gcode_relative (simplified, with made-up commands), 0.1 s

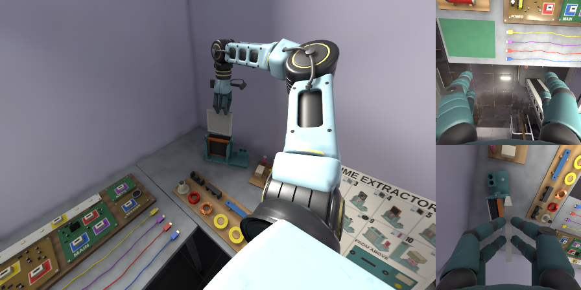R 450 -542 336, -1 1 -100, -30 95 2, 6, tips 19 -11 130, 19 11 130, -19 11 131, -19 -11 130. L 396 386 342, 0 0 -100, 0 -100 0, 112, tips 19 66 131, 19 -66 131, -19 -66 131, -19 66 131. Base. Head -52 40. Camera 106 -68 631, 47 -60 -65, -79 -62 0

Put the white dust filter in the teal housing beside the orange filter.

T1 G91 G1 X1.3 Y-0.5 Z-10.9 A0.0 B0.0 C0.0 S0.0
